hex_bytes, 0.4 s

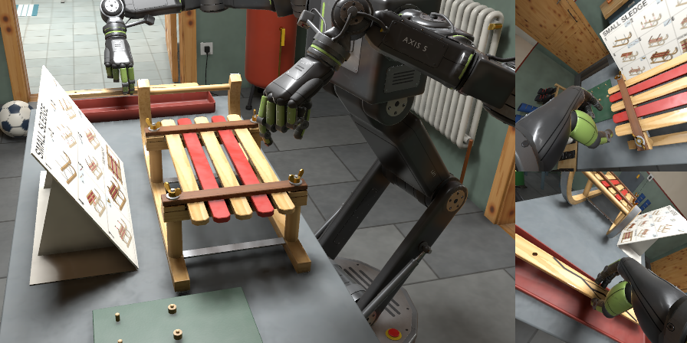R -350 621 1557, 0 100 0, 30 0 -95, 24, tips 15 24 124, 24 63 126, 6 64 125, -10 43 56, -22 42 51. L 61 430 889, 0 100 0, 87 0 49, 27, tips 15 -18 124, 15 -76 125, 6 -43 75, -10 -40 66, -21 -39 60. Base. Camera 703, 2 49 87, 100 -4 0

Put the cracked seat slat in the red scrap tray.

7C77AD7F17EE80881BE6F800800800800800800800800800800800800800800800800800800800800800B86800800800800800800800800800800800800800800800800800800
